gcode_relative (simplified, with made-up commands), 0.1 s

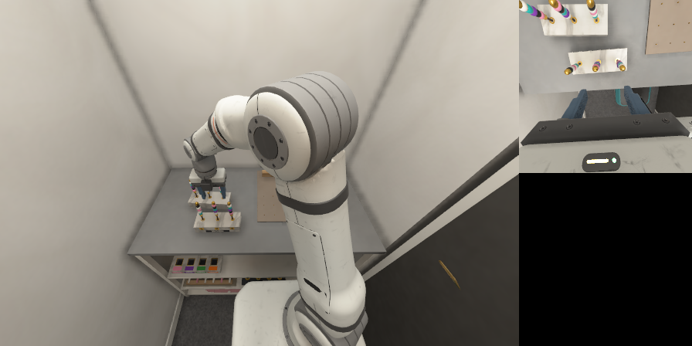R 425 308 1107, 2 0 -100, 0 -100 0, 65. Base. Camera 6 148 1617, 72 -2 -69, -3 -100 0

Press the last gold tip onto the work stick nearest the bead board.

G91 G1 X-3.5 Y7.8 Z6.7 A0.0 B0.0 C0.0 S104.6
